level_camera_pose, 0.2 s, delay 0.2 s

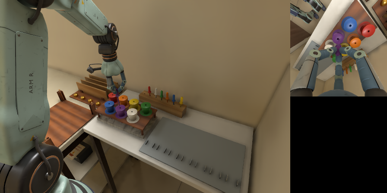R -156 421 630, 2 100 -2, 33 2 94, 8, tips 0 -14 146, 9 5 146, -10 6 147. Base. Camera 644, -3 60 80, 100 5 0
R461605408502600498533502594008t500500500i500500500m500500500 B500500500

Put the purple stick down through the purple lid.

R461611407504600493533505594000t500508497i492496496m509492495
